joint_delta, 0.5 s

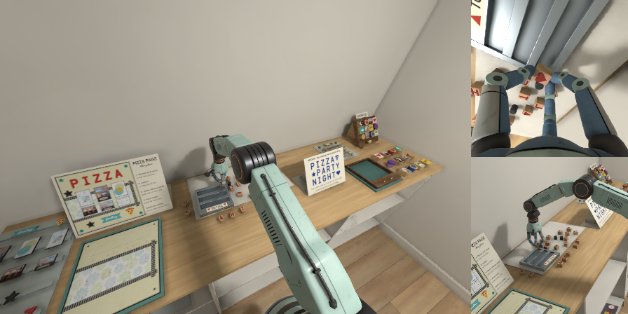R joints -1 58 56 0 60 3, 663 18 72, 1 1 -100, 100 -3 1, 19, tips 0 -34 147, 7 6 147, -8 6 147. Torso joints 311. Base. Camera 49 177 736, 73 -30 -62, -38 -93 0

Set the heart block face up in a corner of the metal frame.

R500512499500489500485t500509498i499494498m502495498
